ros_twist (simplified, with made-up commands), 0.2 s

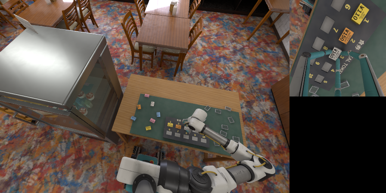R 413 -279 51, 2 -1 -100, 100 2 2, 29, tips 0 -30 200, 14 9 200, -14 9 200. Base. Camera 47 5 1127, 47 11 -88, 23 -97 -1

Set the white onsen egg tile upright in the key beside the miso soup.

twist: {linear: {x: -0.001, y: 0.000, z: -0.002}, angular: {x: 0.00, y: 0.01, z: 0.00}}
gripper: {position: 0.014}
thumb: {thumb_x: 0.000, thumb_y: 0.000, thumb_z: 0.000}
index: {index_x: 0.000, index_y: 0.000, index_z: 0.000}
middle: {middle_x: 0.000, middle_y: 0.000, middle_z: 0.000}
cmd_vel: {linear: {x: 0.000, y: 0.000}, angular: {z: 0.00}}
